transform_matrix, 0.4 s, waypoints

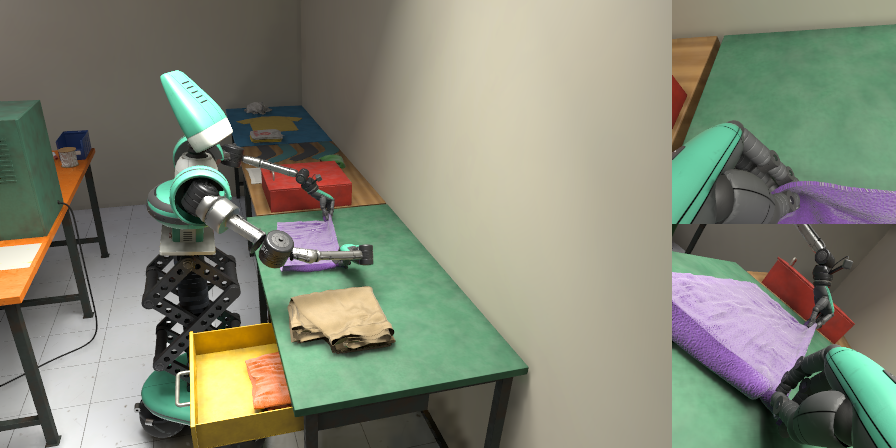R 540 -152 826, -4 40 -91, -9 91 40, 0, tips 24 59 117, 21 73 125, 5 39 121, -13 56 122, -28 58 109. L 587 285 829, 1 -49 -87, -93 -33 18, 0, tips 15 -40 125, 21 -53 126, 2 -50 125, -13 -47 122, -28 -49 109. Base. Camera 72 -1836 1841, 23 87 -43, 97 -25 1
right matrix: -0.995 -0.094 -0.044 0.540 -0.104 0.910 0.402 -0.152 0.003 0.404 -0.915 0.826; gripper: 0.000; thumb: 0.024 0.059 0.117; index: 0.021 0.073 0.125; middle: 0.005 0.039 0.121; ring: -0.013 0.056 0.122; little: -0.028 0.058 0.109
left matrix: 0.378 -0.926 0.006 0.587 -0.806 -0.333 -0.489 0.285 0.455 0.180 -0.872 0.829; gripper: 0.000; thumb: 0.015 -0.040 0.125; index: 0.021 -0.053 0.126; middle: 0.002 -0.050 0.125; ring: -0.013 -0.047 0.122; little: -0.028 -0.049 0.109
base: 0.000 0.000 0.000

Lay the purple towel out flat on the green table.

right matrix: -1.000 -0.021 -0.021 0.541 -0.029 0.866 0.499 -0.157 0.008 0.499 -0.866 0.825; thumb: 0.020 0.075 0.107; index: 0.021 0.059 0.121; middle: 0.005 0.037 0.119; little: -0.028 0.059 0.109
left matrix: 0.379 -0.925 0.007 0.587 -0.806 -0.333 -0.489 0.285 0.455 0.180 -0.872 0.829; thumb: 0.020 -0.078 0.104; index: 0.019 -0.028 0.114; middle: 0.005 -0.041 0.120; little: -0.028 -0.050 0.109
